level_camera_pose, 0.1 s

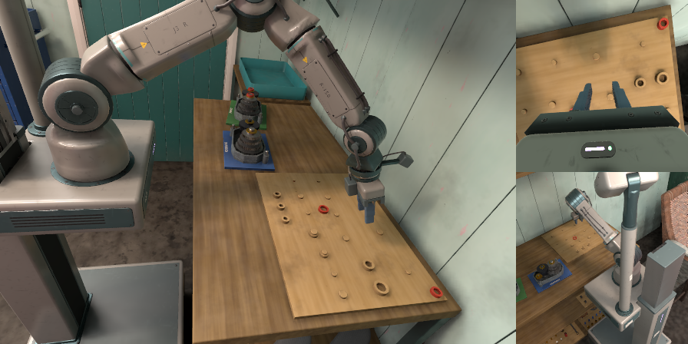R 347 468 517, 36 93 -3, 5 -5 -100, 38. Base. Camera 1341, 9 59 80, 99 -15 0
R587617379536593497505495400038 B500500500

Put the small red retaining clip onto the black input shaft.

R596620369541591495497496400038
